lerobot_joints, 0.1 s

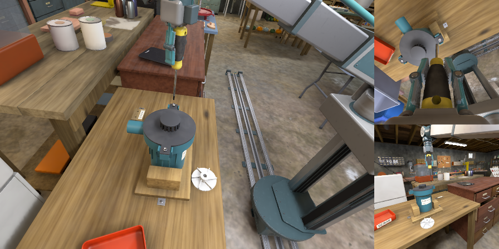R joints -6 109 172 174 0 -108 -146, 811 75 398, 0 0 -100, -48 -88 0, 32. Torso joints 674. Base. Camera 777 561 607, -4 -73 -69, -99 -5 11
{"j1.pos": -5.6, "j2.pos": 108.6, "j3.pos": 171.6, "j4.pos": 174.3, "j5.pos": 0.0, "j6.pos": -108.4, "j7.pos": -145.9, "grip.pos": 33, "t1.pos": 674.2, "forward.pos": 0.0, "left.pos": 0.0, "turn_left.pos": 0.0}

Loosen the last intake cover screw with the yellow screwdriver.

{"j1.pos": -7.1, "j2.pos": 109.1, "j3.pos": 173.9, "j4.pos": 176.6, "j5.pos": -0.1, "j6.pos": -109.0, "j7.pos": -112.0, "grip.pos": 24, "t1.pos": 674.2, "forward.pos": 0.0, "left.pos": 0.0, "turn_left.pos": 0.0}
